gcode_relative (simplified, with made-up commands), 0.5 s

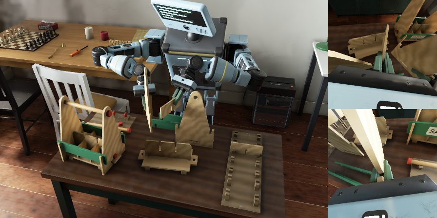R 541 -171 131, 73 33 -60, 41 -91 0, 9. L 619 -11 234, 67 -34 -66, -45 -89 0, 6. Base. Camera 1801 249 1010, -80 -21 -56, -24 97 -2

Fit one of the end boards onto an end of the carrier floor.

T1 G91 G1 X-14.5 Y-4.4 Z12.6 A0.0 B0.5 C-16.3 S0.0
T2 G91 G1 X82.5 Y-28.2 Z-36.6 A-0.1 B-0.2 C19.2 S0.0
